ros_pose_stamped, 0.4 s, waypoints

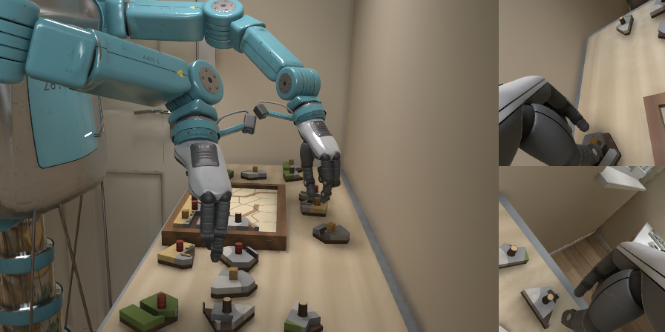R 500 -253 111, 1 0 -100, 43 -90 0, 11, tips 15 29 125, 16 65 125, 6 43 74. L 602 71 98, -1 0 -100, -68 73 0, 11, tips 15 -29 124, 15 -65 125, 6 -43 74. Base. Camera 691 -848 377, -23 94 -24, 97 24 2
right_pose: {position: {x: 0.5002, y: -0.2531, z: 0.1115}, orientation: {x: -0.976, y: -0.219, z: -0.004, w: 0.001}}
right_gripper: {position: 0.0106}
right_thumb: {thumb_x: 0.0153, thumb_y: 0.0288, thumb_z: 0.1246}
right_index: {index_x: 0.0157, index_y: 0.0652, index_z: 0.1253}
right_middle: {middle_x: 0.0062, middle_y: 0.0434, middle_z: 0.0742}
left_pose: {position: {x: 0.6022, y: 0.0709, z: 0.0983}, orientation: {x: 0.366, y: -0.931, z: 0.001, w: 0.004}}
left_gripper: {position: 0.0107}
left_thumb: {thumb_x: 0.0152, thumb_y: -0.0286, thumb_z: 0.1239}
left_index: {index_x: 0.0149, index_y: -0.0654, index_z: 0.1254}
left_middle: {middle_x: 0.0064, middle_y: -0.0433, middle_z: 0.0743}
base: {forward: 0.0000, left: 0.0000, turn_left: 0.000}

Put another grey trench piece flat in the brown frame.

right_pose: {position: {x: 0.5002, y: -0.2532, z: 0.1115}, orientation: {x: -0.976, y: -0.219, z: -0.004, w: 0.002}}
right_gripper: {position: 0.0109}
right_thumb: {thumb_x: 0.0154, thumb_y: 0.0286, thumb_z: 0.1246}
right_index: {index_x: 0.0156, index_y: 0.0652, index_z: 0.1252}
right_middle: {middle_x: 0.0067, middle_y: 0.0440, middle_z: 0.0742}
left_pose: {position: {x: 0.6311, y: 0.0658, z: 0.0723}, orientation: {x: 0.530, y: -0.848, z: 0.002, w: 0.000}}
left_gripper: {position: 0.0110}
left_thumb: {thumb_x: 0.0154, thumb_y: -0.0290, thumb_z: 0.1239}
left_index: {index_x: 0.0155, index_y: -0.0644, index_z: 0.1254}
left_middle: {middle_x: 0.0064, middle_y: -0.0433, middle_z: 0.0745}
base: {forward: 0.0000, left: -0.0002, turn_left: 0.000}
